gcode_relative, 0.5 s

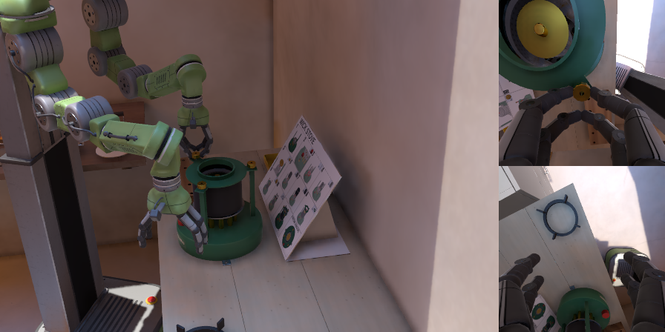R 550 -481 249, 0 0 -100, -100 -5 0, 119, tips 19 -67 146, 18 68 147, -18 67 147, -18 -68 147. L 445 -29 244, 0 0 -100, -95 -31 0, 18, tips 19 16 146, 18 -18 146, -18 -6 142, -18 5 142. Base. Camera 1011 -1473 1034, -23 84 -48, 97 25 -2

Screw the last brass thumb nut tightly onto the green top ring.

T1 G91 G1 X0.0 Y0.0 Z0.0 A0.0 B0.0 C0.0 S119.2
T2 G91 G1 X17.0 Y-3.8 Z0.2 A0.4 B-0.1 C-59.3 S3.5
T2 M100 (index) 0.0 1.0 -0.9
